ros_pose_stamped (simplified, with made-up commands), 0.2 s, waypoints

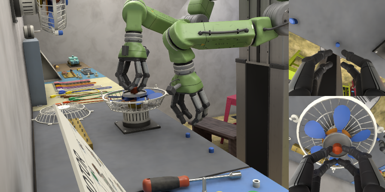R 403 -44 141, 16 13 -98, -62 78 0, 20, tips 18 -17 147, 18 19 147, -18 7 143, -18 -7 143. L 267 125 56, -15 -8 -98, 50 -87 0, 21, tips 19 18 147, 18 -19 146, -18 -19 147, -18 19 146. Base. Camera 702 1013 355, -30 -93 -22, -94 32 -7
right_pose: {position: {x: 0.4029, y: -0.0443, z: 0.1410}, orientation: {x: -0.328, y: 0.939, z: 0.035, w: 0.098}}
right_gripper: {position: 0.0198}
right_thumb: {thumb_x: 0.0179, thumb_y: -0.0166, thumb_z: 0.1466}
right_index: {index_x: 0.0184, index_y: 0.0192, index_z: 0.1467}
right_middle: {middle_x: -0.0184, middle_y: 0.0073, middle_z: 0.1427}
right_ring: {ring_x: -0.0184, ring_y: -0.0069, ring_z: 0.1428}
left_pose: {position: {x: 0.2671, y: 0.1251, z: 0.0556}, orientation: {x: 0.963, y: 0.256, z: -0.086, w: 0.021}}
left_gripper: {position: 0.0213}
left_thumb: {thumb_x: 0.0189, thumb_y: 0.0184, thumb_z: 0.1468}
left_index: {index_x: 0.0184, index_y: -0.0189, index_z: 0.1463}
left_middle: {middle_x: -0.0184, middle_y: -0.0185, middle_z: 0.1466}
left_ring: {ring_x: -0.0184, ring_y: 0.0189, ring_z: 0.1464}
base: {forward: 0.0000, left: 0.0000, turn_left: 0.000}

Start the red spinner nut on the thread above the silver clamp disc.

right_pose: {position: {x: 0.4055, y: -0.0521, z: 0.1406}, orientation: {x: -0.074, y: 0.992, z: 0.008, w: 0.104}}
right_gripper: {position: 0.0048}
right_thumb: {thumb_x: 0.0189, thumb_y: -0.0096, thumb_z: 0.1436}
right_index: {index_x: 0.0184, index_y: 0.0062, index_z: 0.1417}
right_middle: {middle_x: -0.0184, middle_y: 0.0083, middle_z: 0.1427}
right_ring: {ring_x: -0.0184, ring_y: -0.0079, ring_z: 0.1428}
left_pose: {position: {x: 0.2674, y: 0.1247, z: 0.0556}, orientation: {x: 0.963, y: 0.256, z: -0.086, w: 0.021}}
left_gripper: {position: 0.0212}
left_thumb: {thumb_x: 0.0189, thumb_y: 0.0182, thumb_z: 0.1464}
left_index: {index_x: 0.0184, index_y: -0.0186, index_z: 0.1464}
left_middle: {middle_x: -0.0184, middle_y: -0.0189, middle_z: 0.1467}
left_ring: {ring_x: -0.0184, ring_y: 0.0186, ring_z: 0.1464}
base: {forward: -0.0002, left: -0.0001, turn_left: 0.000}
